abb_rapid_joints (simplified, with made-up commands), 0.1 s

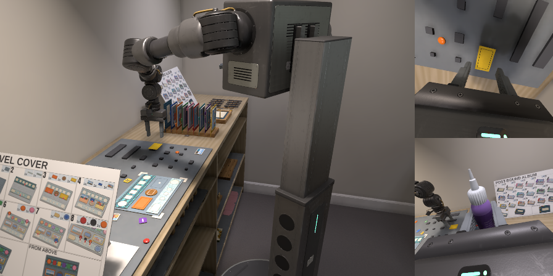R joints 46 72 -76 124 15 -13 -115, 555 -281 1214, 82 56 -14, 57 -82 0, 32. L joints 78 10 -112 62 -64 1 85, 585 145 940, 0 0 -100, 86 50 0, 56. Torso joints 931. Base. Camera -544 903 1467, 66 -65 -38, -70 -71 0
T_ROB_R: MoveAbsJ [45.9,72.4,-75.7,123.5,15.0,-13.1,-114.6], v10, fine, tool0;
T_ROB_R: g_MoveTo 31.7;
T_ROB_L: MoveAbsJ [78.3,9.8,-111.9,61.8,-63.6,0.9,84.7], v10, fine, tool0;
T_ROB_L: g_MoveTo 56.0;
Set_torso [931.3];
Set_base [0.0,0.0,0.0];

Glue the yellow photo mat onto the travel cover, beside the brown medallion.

T_ROB_R: MoveAbsJ [45.9,72.4,-75.7,123.4,15.0,-13.0,-114.5], v20, fine, tool0;
T_ROB_R: g_MoveTo 0.0;
T_ROB_L: MoveAbsJ [74.1,7.6,-113.7,55.2,-59.9,0.6,80.9], v300, fine, tool0;
